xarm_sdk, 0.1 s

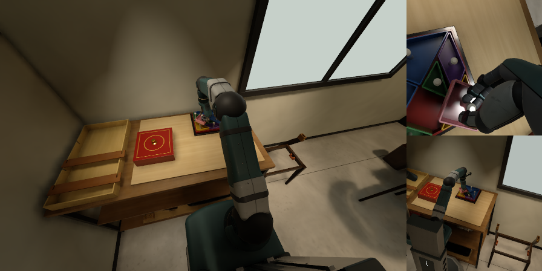R 693 10 139, 48 27 -84, -75 -36 -55, 12, tips 16 32 124, 24 58 126, 6 59 125. Base. Camera 16 156 731, 64 -14 -75, -22 -98 0
arm.set_servo_cartesian([692.6, 9.7, 139.4, -146.8, 1.9, -63.2])
arm.set_gripper_position(106)
arm.move_thumb(15.5, 31.5, 124.4)
arm.move_index(24.0, 57.6, 125.7)
arm.move_middle(5.9, 59.3, 125.1)
base.move(0.0, 0.0, 0.0)

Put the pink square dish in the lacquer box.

arm.set_servo_cartesian([739.6, 7.0, 138.0, -147.0, 1.7, -66.4])
arm.set_gripper_position(86)
arm.move_thumb(15.2, 32.3, 123.5)
arm.move_index(23.6, 56.2, 125.3)
arm.move_middle(5.9, 59.0, 125.0)
